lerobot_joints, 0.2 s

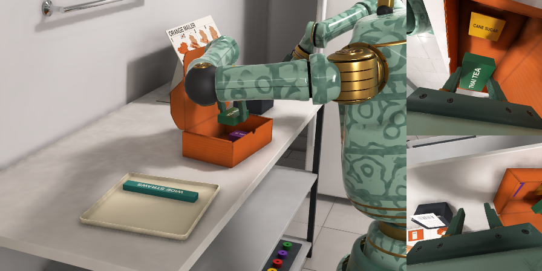R joints 127 65 -122 135 84 -70 82, 476 -237 131, 46 13 -88, -26 96 1, 45. L joints 94 25 -84 97 115 -88 7, 507 8 110, 0 -35 -94, 100 0 0, 54. Torso joints 235. Base. Camera -284 1415 632, 50 -79 -34, -84 -54 1
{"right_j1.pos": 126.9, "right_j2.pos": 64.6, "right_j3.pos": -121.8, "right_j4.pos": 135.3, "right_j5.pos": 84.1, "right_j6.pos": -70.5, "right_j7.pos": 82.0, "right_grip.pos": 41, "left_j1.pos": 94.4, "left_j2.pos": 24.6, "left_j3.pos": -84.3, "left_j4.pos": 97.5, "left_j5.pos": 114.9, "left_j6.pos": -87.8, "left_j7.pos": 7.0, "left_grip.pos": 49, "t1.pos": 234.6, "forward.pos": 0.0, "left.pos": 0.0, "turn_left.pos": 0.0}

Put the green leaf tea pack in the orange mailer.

{"right_j1.pos": 126.9, "right_j2.pos": 64.5, "right_j3.pos": -121.8, "right_j4.pos": 135.3, "right_j5.pos": 84.1, "right_j6.pos": -70.5, "right_j7.pos": 82.0, "right_grip.pos": 41, "left_j1.pos": 90.2, "left_j2.pos": 24.2, "left_j3.pos": -85.2, "left_j4.pos": 96.3, "left_j5.pos": 109.9, "left_j6.pos": -85.0, "left_j7.pos": 5.3, "left_grip.pos": 45, "t1.pos": 234.6, "forward.pos": 0.0, "left.pos": -0.1, "turn_left.pos": 0.0}
